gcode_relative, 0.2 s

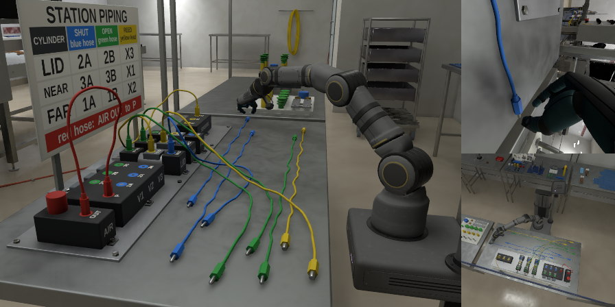R 532 -460 32, -4 -69 -72, 100 0 -5, 11, tips 13 23 105, 13 56 105, 6 37 62. Base. Camera 293 1011 357, 19 -93 -31, -98 -20 0

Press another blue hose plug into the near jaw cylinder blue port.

G91 G1 X1.6 Y-0.9 Z-15.3 A0.2 B0.0 C0.2 S10.2
